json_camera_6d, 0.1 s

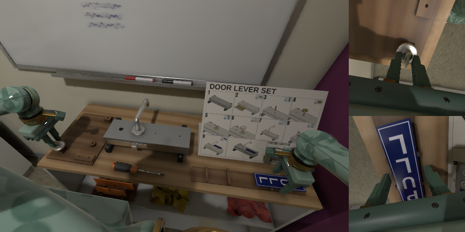R 374 228 569, -1 72 69, 12 -68 72, 63. L -468 100 630, 0 73 69, -16 68 -72, 20. Base. Camera 584, 1 -72 -69
{"right": {"position": [0.374, 0.228, 0.569], "rotation": [-0.992, -0.094, 0.082, 0.125, -0.683, 0.720], "gripper": 0.063}, "left": {"position": [-0.468, 0.100, 0.630], "rotation": [0.988, 0.108, -0.112, -0.155, 0.678, -0.719], "gripper": 0.020}, "base": [0.000, 0.000, 0.000]}

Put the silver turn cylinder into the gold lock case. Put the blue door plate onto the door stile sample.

{"right": {"position": [0.375, 0.230, 0.571], "rotation": [-0.992, -0.093, 0.083, 0.124, -0.684, 0.719], "gripper": 0.063}, "left": {"position": [-0.468, 0.102, 0.632], "rotation": [0.988, 0.109, -0.112, -0.156, 0.679, -0.717], "gripper": 0.020}, "base": [0.000, 0.000, 0.000]}
